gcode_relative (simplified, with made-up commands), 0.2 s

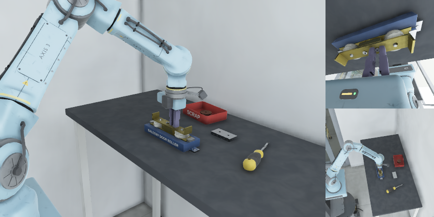R 585 58 62, 0 1 -100, -10 -99 -1, 9. Base. Camera 9 -577 412, 60 73 -33, 77 -63 1

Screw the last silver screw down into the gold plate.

G91 G1 X0.0 Y0.0 Z0.0 A0.1 B0.0 C-0.2 S16.5
